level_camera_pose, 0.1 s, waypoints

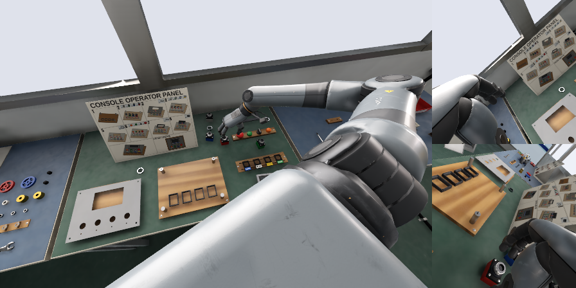R 74 619 456, 1 100 1, -98 1 -20, 56, tips 17 10 124, 27 83 125, 6 83 124, -13 40 67. L -528 248 31, 0 100 -1, 13 -1 -99, 96, tips 17 13 122, 29 -106 123, 6 -107 125, -18 -107 121. Base. Head -33 57. Camera 717, 0 84 54, 100 0 0
R519655364501600501402501480056t500500500i500500500m500500500r500500500 L368562258500600499513499401096t500500500i500500500m500500500r500500500 B500500500 E500500

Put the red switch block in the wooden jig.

R519658361501600500402501478056t500499500 L368562258499600500513500401096
